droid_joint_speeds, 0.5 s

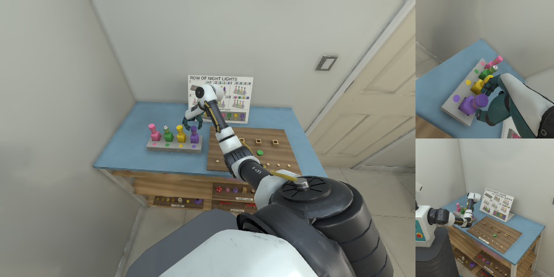R joints 38 18 84 48 -99 -50, 558 -263 148, 0 -1 -100, 52 85 -1, 39, tips 15 19 124, 24 74 125, 6 73 125, -10 40 66, -21 39 60. Torso joints 440. Base. Head -32 49. Camera 59 -46 680, 56 -34 -76, -52 -85 0

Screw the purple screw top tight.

[0.15, -0.02, -0.24, 0.08, -0.18, -0.42, 0.86, 0.000, 0.010, 0.000, 0.000, -0.012, 0.000, 0.000, -0.008, 0.000, 0.000, 0.000, 0.000, 0.000, 0.000, 0.000, 0.000, 0.000, 0.000, 0.000, 0.00, 0.00]
